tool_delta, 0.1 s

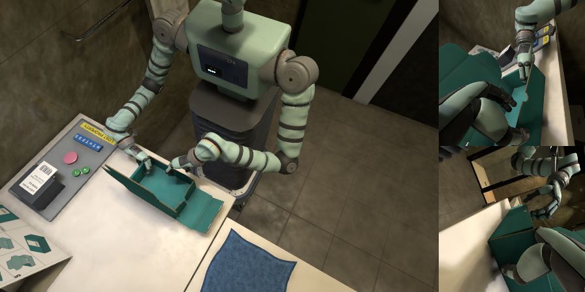R -315 920 408, 5 85 -52, 85 -31 -44, 4, tips 10 30 103, 17 47 103, 4 48 104. L -165 853 377, -16 99 -4, 97 17 20, 40, tips 13 -13 104, 18 -65 105, 4 -65 105. Base. Camera 1757, -2 87 49, 100 2 0

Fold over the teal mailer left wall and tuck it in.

R502497508500498499496t502508497i500496499m500498499 L495494521500500496499t500500500i500500500m500500500 B500500500
